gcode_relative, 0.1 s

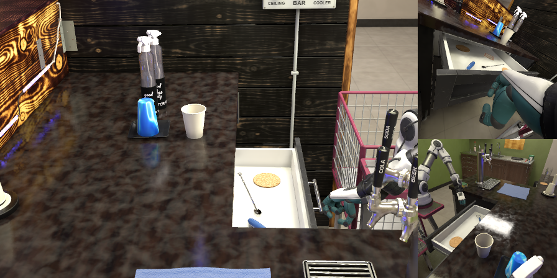R 500 -398 73, 2 -18 -98, -70 -70 11, 9, tips 17 30 106, 18 64 108, 6 43 74, -10 40 65. Camera 1814 -666 1006, -89 -7 -45, -6 100 -3

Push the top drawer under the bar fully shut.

G91 G1 X0.5 Y0.3 Z-7.6 A0.0 B0.0 C0.0 S9.0
